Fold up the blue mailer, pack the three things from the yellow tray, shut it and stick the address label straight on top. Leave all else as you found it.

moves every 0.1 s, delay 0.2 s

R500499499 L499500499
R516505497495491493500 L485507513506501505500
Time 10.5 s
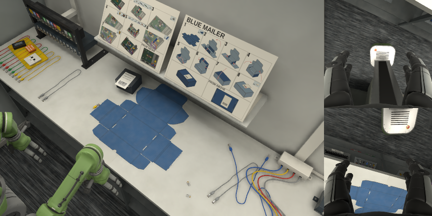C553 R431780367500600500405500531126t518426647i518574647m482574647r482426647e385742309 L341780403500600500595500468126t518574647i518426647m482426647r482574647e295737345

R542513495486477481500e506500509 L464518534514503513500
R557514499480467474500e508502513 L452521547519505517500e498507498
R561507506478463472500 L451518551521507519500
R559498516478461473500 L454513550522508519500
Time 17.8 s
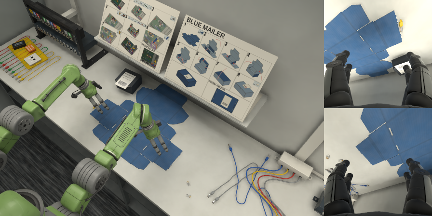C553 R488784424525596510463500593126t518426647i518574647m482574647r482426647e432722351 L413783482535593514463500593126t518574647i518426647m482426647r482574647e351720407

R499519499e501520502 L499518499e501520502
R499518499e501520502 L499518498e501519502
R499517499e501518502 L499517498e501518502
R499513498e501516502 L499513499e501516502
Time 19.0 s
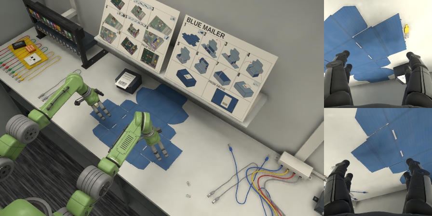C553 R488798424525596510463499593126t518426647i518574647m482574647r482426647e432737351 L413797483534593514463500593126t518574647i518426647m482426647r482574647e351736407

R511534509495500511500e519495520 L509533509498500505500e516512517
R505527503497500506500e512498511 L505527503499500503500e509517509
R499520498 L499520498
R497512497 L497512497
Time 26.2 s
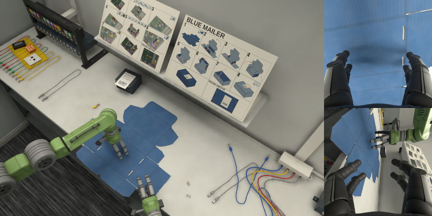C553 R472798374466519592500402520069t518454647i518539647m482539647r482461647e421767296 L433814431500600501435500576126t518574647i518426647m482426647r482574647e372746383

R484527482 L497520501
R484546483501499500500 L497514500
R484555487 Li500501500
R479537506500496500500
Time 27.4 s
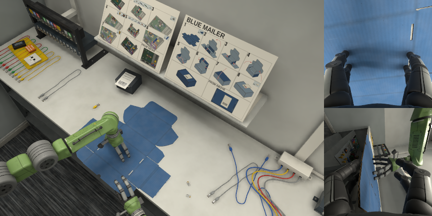C553 R442814380442493581516401503082t518451647i518549646m482549647r482451647e422776300 L435819430500600501434500575126t519574647i518425646m482425647r482575647e374748384

R510487516470500524500t500503500
R512490517470500524500 Lt499498501
R513493518469501524500t500507500 Li500503502m500502501
R513496518469501524500t500508501
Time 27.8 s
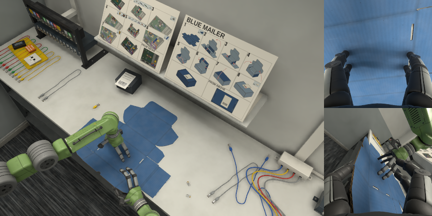C553 R446809386440507580546422542087t518446646i518549646m482549647r482451647e424770302 L435819430500600501434500575126t519575647i518425646m482426646r482575646e374748384

R512499518470501524500t500509501
R512503518469501525500t501509501r500500499 Lr500498501
R513504519470500523500t501509500
R514497522481500514500t501509500 Lt500497500i500504501
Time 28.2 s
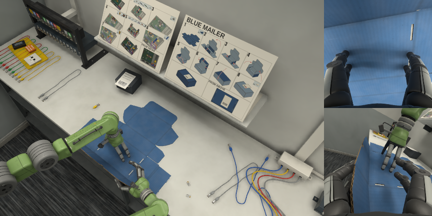C553 R451808393435520573567469568085t518448646i518549646m482549647r482451647e432764309 L435819430500600500434500575126t518575647i518425647m482426646r482574646e374748384

R516489525493501505500
R518490526 Lm500502502r500497502
R518493525t500505500r500502501
R512497517t499501500r500507501 Li500505502
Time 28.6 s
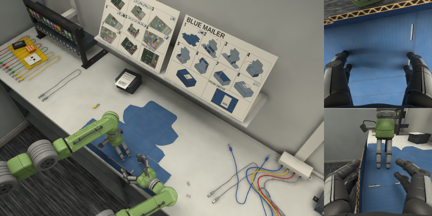C553 R458807402431524568570498572079t519454647i518549646m482549647r482447646e443759318 L435819431501600500433500575126t519575646i518425646m482426646r482575646e374748384

R504500506t499496500r500512502 Lt499497502m500503501
R494505493t500494500r500515502 L496513498499501501500
R488508484t500495500r500516502
R486510480r500514501 Lt499496502m500503501r500496501
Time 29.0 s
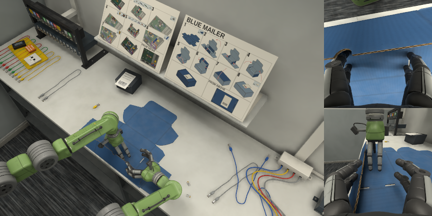C553 R461806407431524568570498572078t518455647i518549646m482549647r482443646e449758324 L435819431501600501433500575126t519575646i518425646m482426647r482575647e373748384

R487510478500500499500 Li500505503
R491508472502503494500
R497505466503505488500
R505503462503507485500r500503500 Li500506502
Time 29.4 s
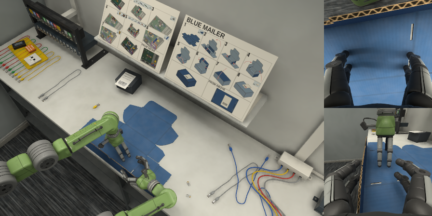C553 R456809398432525569571497571081t518451647i518549646m482549647r482454647e442760317 L435819431501600501433500574126t518574647i518425646m482425647r482574647e374748384

R514503462502508486500r500495500 Lm500504501
R522503465498507492500r500493499
R529503469493508499500 Li500506502
R535503470488511503500
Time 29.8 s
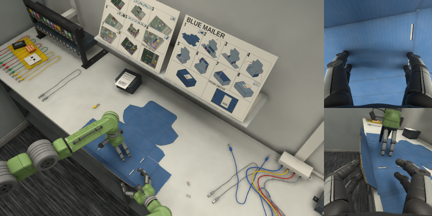C553 R459810384445534576576482563082t518451647i518549646m482549647r482458647e430762304 L435819431501600500433500574126t518575647i518425647m482426647r482574646e374748384

R535503470486513505500r500498500 Lt500495501
R522501481490509503500
R507501494496503501500 Li500507502
Lt499495502
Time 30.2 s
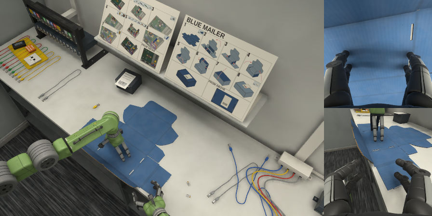C553 R474812370456544578585492552082t518451647i518549646m482549647r482452646e432759299 L435819431500600500433500574126t518575646i518425646m482426646r482574646e374748384

Lr500495502
Lt499494503
hold
Li500507503m500504502
hold
Li500508503
R498500502
Li500508503
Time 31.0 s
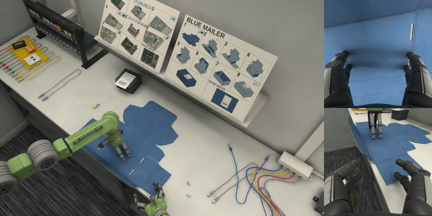C553 R476812368458547578587495550081t518451647i518549646m482549647r482451647e432759299 L435819431500600501433500575126t518574647i518425646m482426646r482574646e374748384

Re494527499 Lr500495502
Lt499494502
hold
R498496503501503503500 L491513492t499493502i500508504
R494491505502508507500e486506496 L484513482i500509504
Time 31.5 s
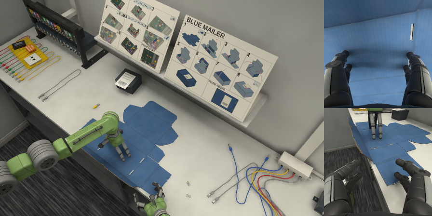C553 R476812369458547578587495550081t518451647i518549646m482549647r482451647e432759299 L435819431500600501433500574126t518574647i518425646m482426646r482574646e374748384

R490488507503511510500 L477513472
R489487507504511512500e481508494 L474513468t501493502
R490487507503510513500e486511496 L474513468
R492490507502508514500e489511497 L475512469t502493503
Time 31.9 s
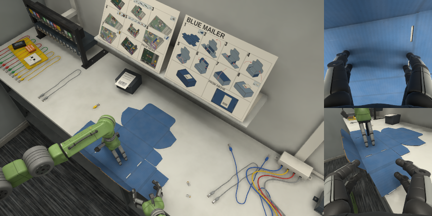C553 R473808372463540584592504539081t518451647i518549646m482549647r482451647e427760298 L431819424501600501434500575126t517574646i518426647m482426647r482573647e369752379

R495492508502507514500e494508499 L481512476502501499500t502493503i500508503
R496494509502506515500e497506500 L489512488507501495500
R496495509501504515500e500506501 L493511494511500492500t502493502i500509502r500497501e485515487
R497495508501503515500 L494511495513500491500r500499500
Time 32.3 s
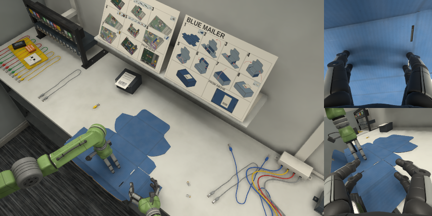C553 R471804375466529589593522528081t518451647i518549646m482549647r482451647e421764296 L424819415504600504434500575126t517574647i518426647m482427647r482572647e358758370

R499496508501502515500 L494511496515500490500t502494502m500499499r500502499
R500499509501501516500 L494512496515500490500t502494502m500498499r500504499
R505501514498498517500 L495512497514500491500m500497499
R514503523494493519500 L495512498512500492500i500510504r500502499
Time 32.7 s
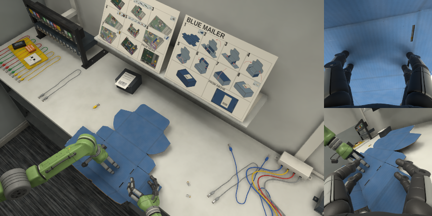C553 R470802378464520591587543525081t518451647i518549646m482549647r482451647e423766297 L423818414519595523434495575126t518574646i518425646m482429648r482571648e347764360

R521503529491490520500 L496512499511500493500
R521502529490490519500 L497512500507500496500
R519503527490490516500
R514502526492491512500m500503499 L499514501502499502500i500511505
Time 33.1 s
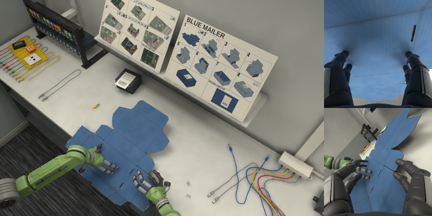C553 R475802387449515585567568529081t518451647i518549646m482546647r482451647e439764305 L422817413533587537433493574126t519571647i518425646m482426647r482573647e337770353

R493501526495495506500m500501499 Lt501498501e500511499
R473497522498498501500 Li500511504
R470483505500497500500
R477469490501496500500 Lt500497501i500509503
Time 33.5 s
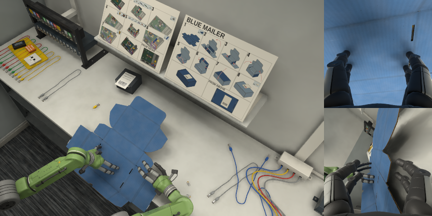C553 R475803397438513577552580529081t518451647i518549646m482549646r482451647e455759317 L423817413531587538433491574126t520573647i518427647m482426647r482574646e336772352

R481470490
R480476498500498501500i500497500 Lt500497501i500509503
R478482507m500498501
R476488512500500500500i500497501 Lt499497502m500501500
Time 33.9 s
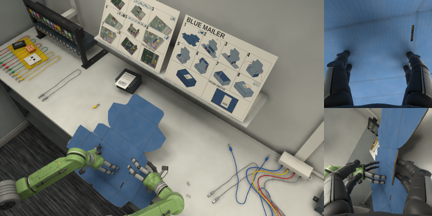C553 R466793395435513575552580531084t518451647i518551646m482551646r482451647e444758313 L422817412531587539433491573126t519573647i518427647m482425647r482574646e336772352

R475494516499501499500i500497501m500497501 Li500508503
R476499519498502498500i500499501m500496501
R479505522497503497500i500501500m500496501 Lt500498501
R482510524496504496500
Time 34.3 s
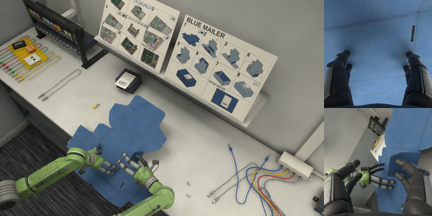C553 R455787400436515575553580529080t518451647i518548647m482551647r482451647e435756312 L422817412531587539433492573126t519573647i518427647m482426647r482574646e336772352

R486515524496504496500m500498500 Lt500498500i500507502
R490517521497503497500
R496511513499502498500 Lt500499500
R502502502500500500500m500501499
